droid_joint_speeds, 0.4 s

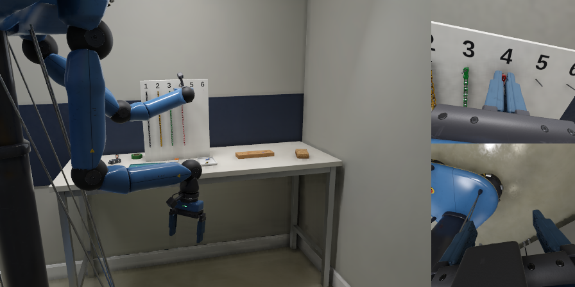R joints 12 -12 99 -2 -96 -36, 318 -274 727, -15 -1 -99, 40 -91 -5, 94. L joints -10 41 65 -84 -70 -107, 767 308 1159, 52 86 0, 86 -52 0, 8. Torso joints 697. Base. Camera -299 -1099 1283, 66 71 -23, 73 -68 -2

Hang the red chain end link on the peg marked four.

[0.00, 0.00, 0.00, 0.00, 0.00, 0.00, 0.00, 0.02, 0.02, -0.04, 0.00, 0.03, 0.02, 1.00, 0.000, 0.000, 0.000, 0.000]
